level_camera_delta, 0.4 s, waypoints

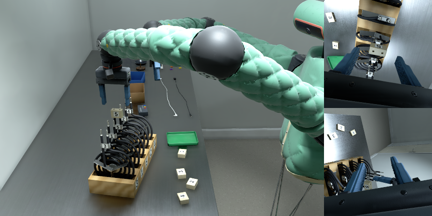R -26 436 1267, 8 50 -86, 4 -87 -50, 52. L -173 516 1191, 1 100 1, -98 1 20, 76. Camera 795, -1 42 91, 100 2 0

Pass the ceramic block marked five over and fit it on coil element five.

R501500501500500500500 L500442501500500500500
